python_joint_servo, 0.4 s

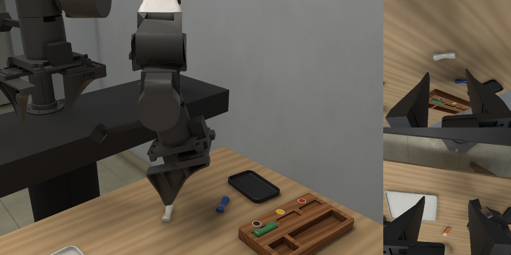R joints 36 4 99 75 91 36, 262 -125 980, 4 1 -100, 1 100 1, 75. L joints 42 42 79 56 108 79, 397 15 834, 24 20 -95, -62 79 1, 62. Camera 835 -358 1208, -66 63 -41, 69 72 1
right.servo_j([0.625, 0.078, 1.722, 1.307, 1.586, 0.635])
right.gripper.move(0.075)
left.servo_j([0.729, 0.729, 1.378, 0.986, 1.884, 1.383])
left.gripper.move(0.062)

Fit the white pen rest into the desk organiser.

left.servo_j([0.737, 0.761, 1.407, 0.925, 1.900, 1.411])
